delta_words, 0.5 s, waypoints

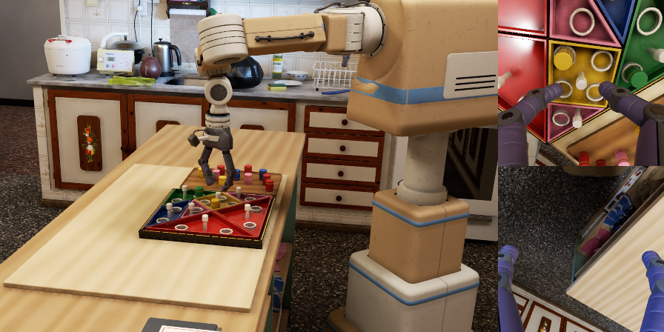R 364 258 1864, 0 100 0, -89 0 -46, 126, tips 0 -74 146, 0 74 147. L -67 506 1405, 0 100 0, -72 0 70, 37, tips 0 27 146, 0 -27 147. Base. Camera 1430, 1 31 95, 100 -3 0

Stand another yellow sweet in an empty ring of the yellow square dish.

R away 2 tipaway 0 L right 8 down 5 away 152 cw 24 close 1t500500500i500500500 B500500500
